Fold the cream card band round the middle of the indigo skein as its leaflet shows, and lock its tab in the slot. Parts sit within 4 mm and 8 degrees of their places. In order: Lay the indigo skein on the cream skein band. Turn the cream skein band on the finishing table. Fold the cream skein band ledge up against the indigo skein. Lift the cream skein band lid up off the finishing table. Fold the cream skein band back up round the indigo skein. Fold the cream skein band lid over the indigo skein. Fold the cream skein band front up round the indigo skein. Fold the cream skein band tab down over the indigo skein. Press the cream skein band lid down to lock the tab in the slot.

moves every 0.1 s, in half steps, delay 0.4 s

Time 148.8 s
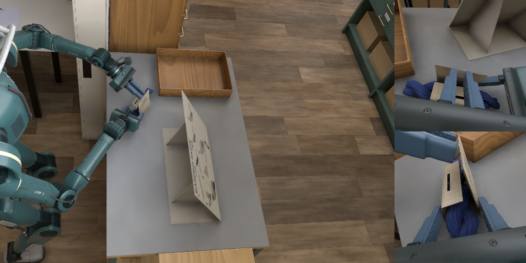C556 R501857501531550581593500464060e448839392 L508838507579550466459502409013e394820551

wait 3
L494498502503500507500
L489494505507500517531
L487490505511500526500
L489488505513500531500
L494486500515500533500
R500500500500500500510 L500486500516500534500
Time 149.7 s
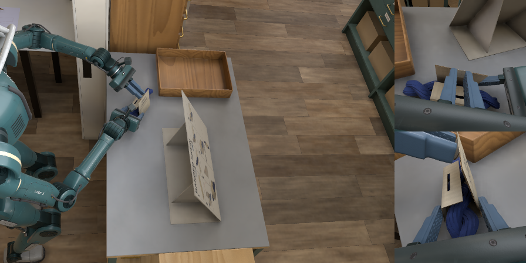C556 R501857501531550581593500464060e448839392 L507838507579552466459502409013e394820551

L504486498514500535500
L505484496514500533500
L505486496513500527500
L503488497511500521500
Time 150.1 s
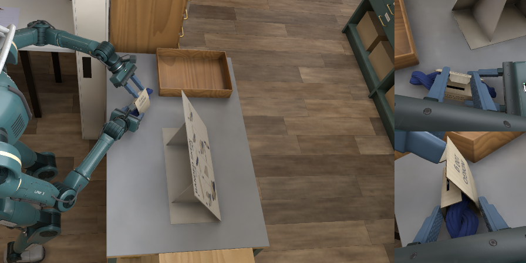C556 R501857501531550581593500464060e448839392 L505835508566569472459502409040e401815552

hold
L500498500502500504500
hold
hold
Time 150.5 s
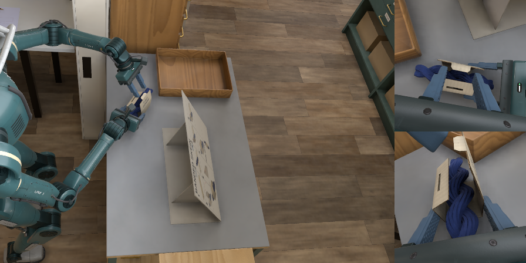C556 R501857501531550581593500464070e448839392 L506832508548585480459502409044e415809549

hold
L507504497503498507500
L513508495506498515500
L520510492509500522500
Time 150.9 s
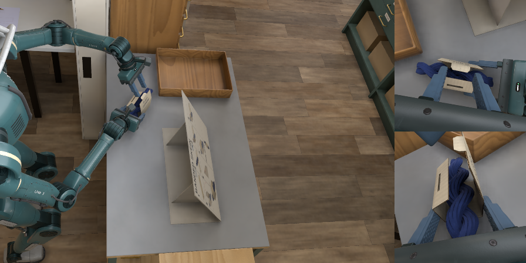C556 R501857501531550581593500464070e448839392 L506831508544588482459502409044e418807548

L522512491511500526500
L520512490512500523500
L514510492509500518500
L507510497
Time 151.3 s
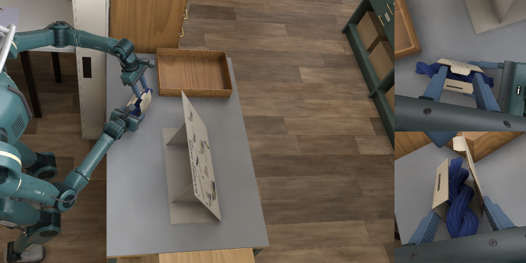C556 R501857501531550581593500464070e448839392 L508833507537592485460501408044e421806546

L502512499
L495514504
L491510506498500496500
L484512509498500494500
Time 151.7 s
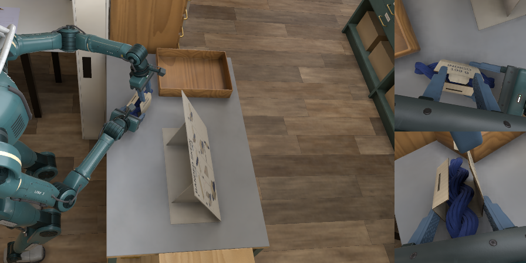C556 R501857501531550581593500464070e448839392 L512835505523597492459502409044e432802538

L480514510497500493500
L479518511497500493500
L480520510496500491500
L482520509496500491500
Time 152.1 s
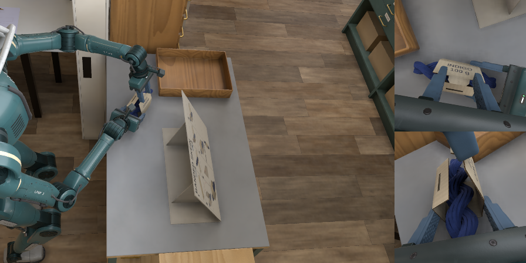C556 R501857501531550581593500464071e448839392 L510837506524597491459502409044e431803538

L486518508497500493500
L490516506498500494500
L491516506498498494500
L493516505498498494500
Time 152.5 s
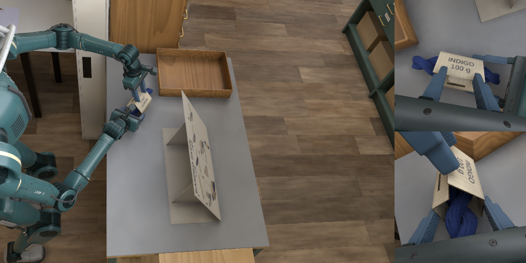C556 R501857501531550581593500464071e448839392 L506840508529595488459501409044e424806543

L493514503498500494500
L496508502
hold
hold
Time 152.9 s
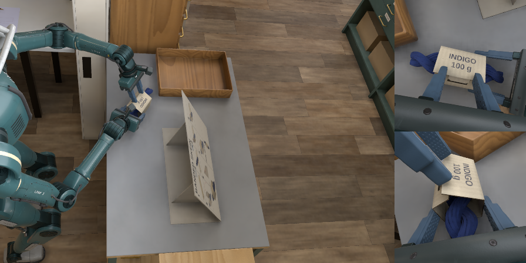C556 R501857501531550581593500464071e448839392 L503843509533593486460501409044e419809546

L500506500
L498510501499500498500
L498512501
L498508501498500496500
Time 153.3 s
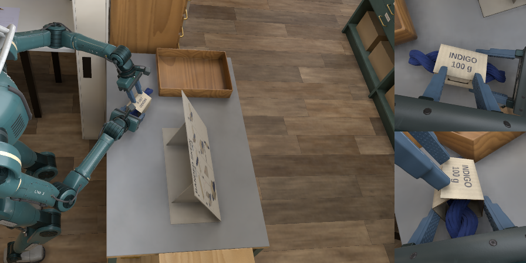C556 R501857501531550581593500464071e448839392 L503845509535592486459501409044e416810547

L498508501
L496508502
L498506501501500497500
hold
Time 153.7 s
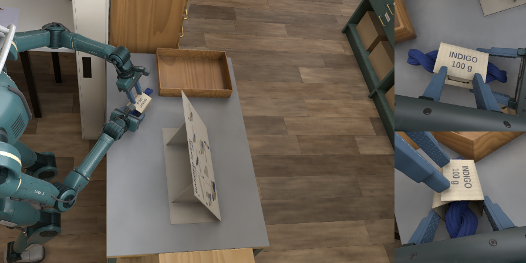C556 R501857501531550581593500464071e448839392 L502846509536592485459501409044e415811547

hold
hold
R500500500500500500496
hold
